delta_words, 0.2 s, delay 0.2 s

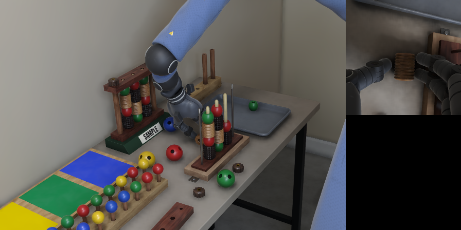R 36 811 1416, 37 89 27, 83 -19 -52, 40, tips 0 -32 176, 15 31 178, -15 31 178. Base. Camera 840, -3 46 89, 100 7 0

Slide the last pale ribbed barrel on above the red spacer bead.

R down 1 tipaway 0 close 10t500504500i500494500m500495500 B500500500
